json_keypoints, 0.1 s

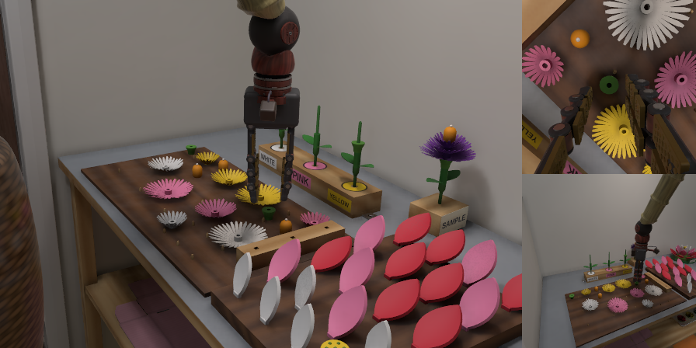R 598 -164 68, 1 0 -100, -56 83 0, 39. Camera -208 -734 489, 75 55 -37, 60 -80 3
{"arm": {"points": [597.4, -163.5, 187.5, 614.4, -188.0, 67.6, 581.8, -139.3, 67.4]}}

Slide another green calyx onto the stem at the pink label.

{"arm": {"points": [597.8, -164.7, 167.7, 613.5, -188.9, 47.6, 580.5, -140.5, 47.9]}}
